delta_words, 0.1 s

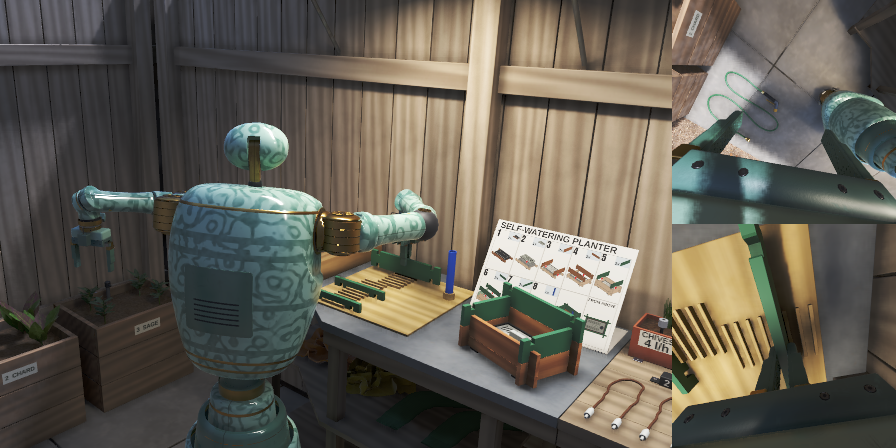R 260 742 2019, 1 100 -1, 64 0 77, 11. L -736 713 1828, 0 100 0, 96 0 -27, 110. Base. Camera 813, 1 29 96, 100 -3 0

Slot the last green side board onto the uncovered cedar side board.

R left 1 up 41 near 7 close 11 L right 0
